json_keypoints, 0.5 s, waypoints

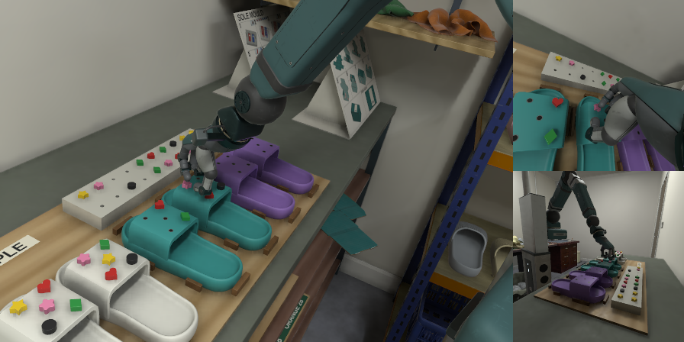R 72 -581 86, 12 4 -99, -18 -98 -6, 13, tips 17 27 106, 17 67 107, 7 44 74. Base. Camera 496 -75 518, -66 -57 -50, -71 68 16
{"arm": {"points": [57.5, -585.7, 204.8, 75.5, -564.8, 86.8, 69.5, -597.6, 84.8], "thumb": [16.8, 27.0, 106.4], "index": [17.3, 67.0, 107.5], "middle": [6.7, 44.0, 73.6]}, "base": [0.0, 0.0, 0.000]}

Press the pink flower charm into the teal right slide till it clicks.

{"arm": {"points": [57.6, -588.3, 195.9, 75.8, -564.6, 78.4, 69.7, -597.8, 75.7], "thumb": [17.3, 26.9, 107.0], "index": [17.1, 66.8, 107.5], "middle": [6.7, 44.0, 73.7]}, "base": [-0.1, 0.0, 0.001]}
